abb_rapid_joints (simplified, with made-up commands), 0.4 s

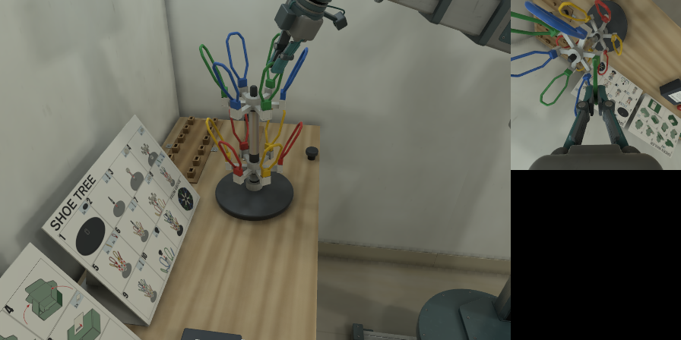R joints -6 107 74 74 -12 -84 -30, 722 27 438, 41 -16 -90, -49 79 -37, 5. Torso joints 705. Base. Camera 652 834 749, 12 -80 -59, -99 -14 -1
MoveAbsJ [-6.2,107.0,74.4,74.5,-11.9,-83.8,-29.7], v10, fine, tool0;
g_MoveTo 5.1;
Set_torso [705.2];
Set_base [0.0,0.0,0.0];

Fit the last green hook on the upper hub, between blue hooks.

MoveAbsJ [-6.2,106.8,74.1,74.2,-11.9,-83.6,-29.6], v10, fine, tool0;
g_MoveTo 0.0;
